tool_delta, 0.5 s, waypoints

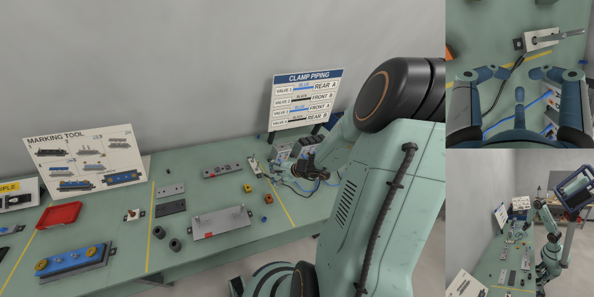R 255 619 436, -31 83 46, 45 -30 84, 34, tips 0 -25 133, 21 12 133, -22 13 133. Base. Head -15 45. Camera 673, 0 71 71, 100 0 0

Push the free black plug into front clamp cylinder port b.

R502500520502502498495t500503499i496498498m504498498 B500500500
